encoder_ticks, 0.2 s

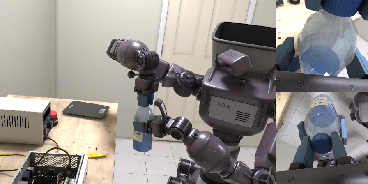R joints 75 107 -32 133 -63 91 157, 469 -322 1119, 1 6 -100, -97 24 1, 34. L joints 75 3 -46 96 -103 50 -26, 473 -313 1032, -27 -93 -25, -96 27 0, 94. Torso joints 156. Camera 1403 36 1516, -87 -37 -34, -42 90 10
2904,3264,1680,3561,1335,3078,3839,34,2898,2083,1523,3139,877,2614,1750,94,156

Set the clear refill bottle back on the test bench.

2900,3274,1679,3557,1338,3074,3822,26,2894,2100,1531,3157,886,2622,1753,94,157
